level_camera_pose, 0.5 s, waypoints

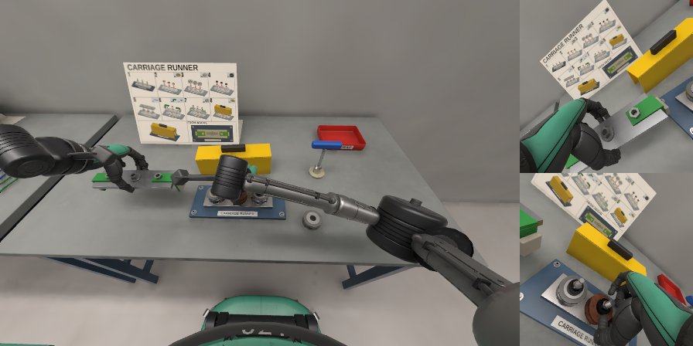R -64 424 291, 0 100 0, 2 0 100, 24, tips 16 20 107, 16 74 108, 6 43 74, -10 41 66, -21 39 59. L -338 366 295, 1 100 1, -1 1 -100, 52, tips 16 -12 125, 24 -79 125, 7 -79 125, -10 -43 56, -22 -42 51. Base. Camera 1287, 0 76 65, 100 0 0
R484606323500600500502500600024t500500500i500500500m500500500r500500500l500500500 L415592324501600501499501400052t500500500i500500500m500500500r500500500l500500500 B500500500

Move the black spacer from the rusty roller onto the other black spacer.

R484609323500600500502500600019t501504500i500496500m500501500 L416591324501600501499501400037t502470493i499516497m499515496
